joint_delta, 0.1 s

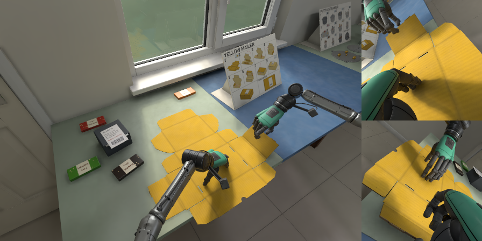R joints 79 37 -63 67 109 -82 -77, 580 -144 53, -1 9 -100, -17 98 10, 22, tips 17 21 105, 17 73 108, 6 44 74, -10 40 67, -22 39 60. L joints 83 55 -84 105 92 -47 -27, 510 108 15, 3 -2 -100, -35 94 -3, 96, tips 15 13 123, 21 -106 124, 4 -105 125, -13 -107 122, -28 -104 102. Torso joints 168. Base. Camera 200 355 679, 67 -23 -70, -34 -94 -2

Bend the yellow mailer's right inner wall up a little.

R508484500512496504528495t501505499i500500500m500500499r501500499l500500500 L500487492486493489507500t502497501m498494500 T499 B500500500
